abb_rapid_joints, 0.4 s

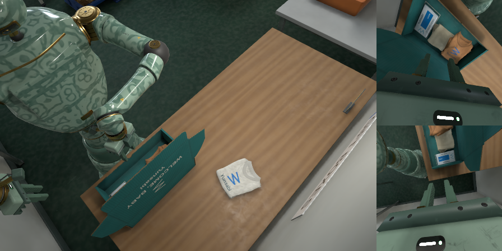R joints 87 62 -64 107 147 -119 -1, 422 -265 417, 0 33 -94, 100 -1 0, 25. L joints 90 17 -87 95 115 -103 -47, 458 11 305, 11 -10 -99, -39 91 -13, 44. Torso joints 437. Base. Camera 914 -32 1128, -39 29 -87, 71 70 -9
T_ROB_R: MoveAbsJ [86.9,61.7,-63.8,107.1,147.0,-119.0,-0.8], vmax, fine, tool0;
T_ROB_R: g_MoveTo 25.2;
T_ROB_L: MoveAbsJ [90.1,17.3,-87.3,95.2,114.5,-102.9,-46.8], vmax, fine, tool0;
T_ROB_L: g_MoveTo 43.8;
Set_torso [436.8];
Set_base [0.0,0.0,0.0];

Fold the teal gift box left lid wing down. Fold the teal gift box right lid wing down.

T_ROB_R: MoveAbsJ [86.1,59.5,-64.0,104.3,144.9,-118.9,-2.0], vmax, fine, tool0;
T_ROB_L: MoveAbsJ [92.7,25.3,-88.8,99.5,118.8,-102.3,-35.4], vmax, fine, tool0;
T_ROB_L: g_MoveTo 40.8;
